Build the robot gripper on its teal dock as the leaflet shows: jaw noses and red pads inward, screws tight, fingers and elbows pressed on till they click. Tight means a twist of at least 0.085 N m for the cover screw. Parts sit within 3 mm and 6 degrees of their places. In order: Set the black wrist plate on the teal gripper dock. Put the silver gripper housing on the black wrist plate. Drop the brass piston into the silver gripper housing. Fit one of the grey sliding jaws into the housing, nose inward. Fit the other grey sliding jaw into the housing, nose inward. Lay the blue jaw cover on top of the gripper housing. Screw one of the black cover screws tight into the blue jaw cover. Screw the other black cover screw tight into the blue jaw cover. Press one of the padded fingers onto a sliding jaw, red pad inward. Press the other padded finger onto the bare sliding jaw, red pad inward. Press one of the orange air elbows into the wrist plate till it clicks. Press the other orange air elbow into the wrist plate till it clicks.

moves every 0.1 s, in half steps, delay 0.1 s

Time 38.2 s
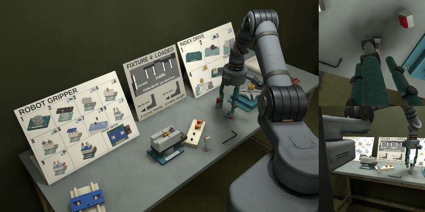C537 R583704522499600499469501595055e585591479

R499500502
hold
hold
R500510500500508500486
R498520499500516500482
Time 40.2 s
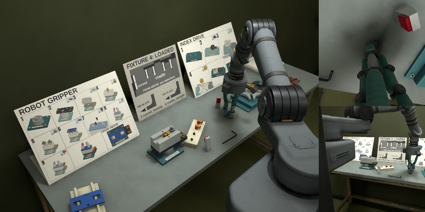C537 R584715523500600500476500597020e585599482

R498476499
R493448496
R476430482499496497500
R458426466499490497500
R439440454499482496500
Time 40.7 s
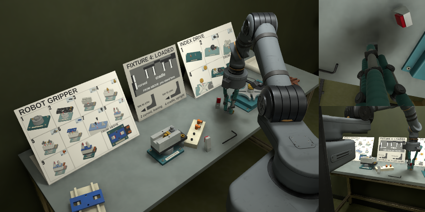C537 R581704521500600501474499596019e582587476

R429456446497476495500
R422466442495472494500
R421472439496468492500
R419474439496466492500
R421476439494464492500
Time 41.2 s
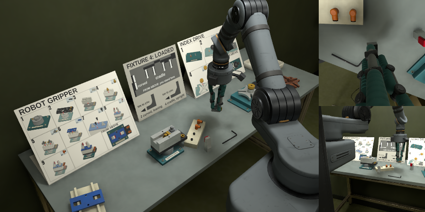C537 R561692505506600501450502586019e565575465

R421476439494462492500
R421474437494460492500
R423474438494460494500
R422474440492462493500
R422476440492462491500
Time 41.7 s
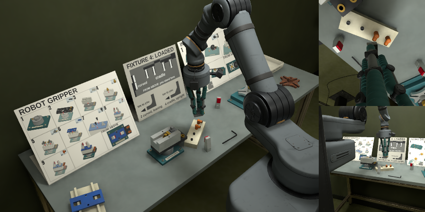C537 R539685488513599499422511562019e549570452

R420476441492462493500
R419474439492464493500
R421474437492468493500
R422480440493470496500
R422488442493474496500
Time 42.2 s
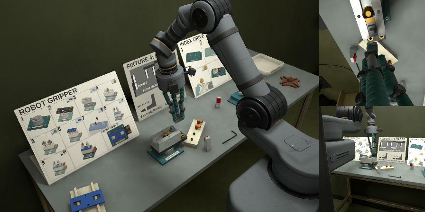C537 R517678472521598498407520531019e534570440

R429512446495478496500
R440538456496484499500
R464548474498492499500
R487544489
R500526500499500502500
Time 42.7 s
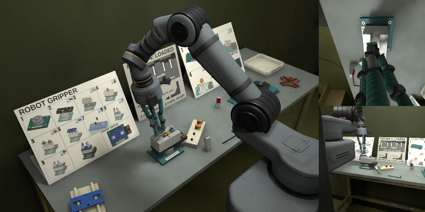C537 R502686460525597498404525516019e521577436

R502508501
hold
hold
hold
R499502502500504500500
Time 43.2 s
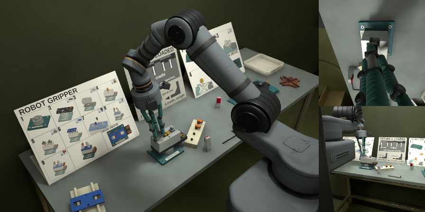C537 R502688460524597497404524516019e521577437

R499506502500508500500
R499508502500506500500
R499508502
R497506503
R496502505503500503500
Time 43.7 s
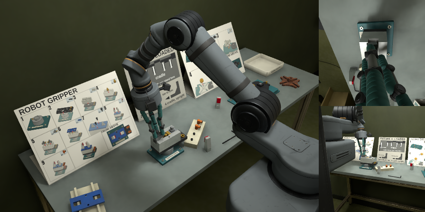C537 R502690461524597496405524519019e520579438

R497502503507500504500
R500502500508500507500
R500502500510498509500
R500502500510498509500
R500504500508498509500
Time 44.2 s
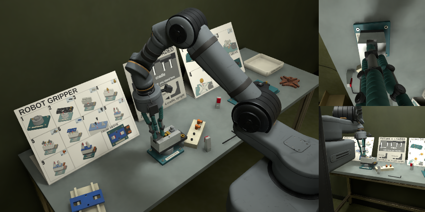C537 R502690461517598504404516521019e523575435

R500504500504500508500
R500504500503500509500
R503504499503498509500
R504502501500498508500
R502502501493500508500
